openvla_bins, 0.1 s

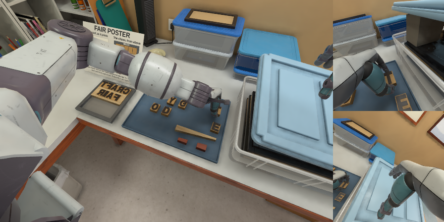R 421 -95 406, 0 60 80, 50 -69 52, 119, tips 21 -14 152, 30 130 154, 6 130 155. L 252 -10 767, 34 63 70, -36 78 -52, 28, tips 21 -24 153, 22 -90 155, 9 -54 83. Camera 1465, 0 -60 -80

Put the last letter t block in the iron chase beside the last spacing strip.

128 128 128 128 128 128 255 128 128 128 128 128 128 128 128 128 107 126 129 128 128 128 27 128 128 128 128 128 128 128 128 128
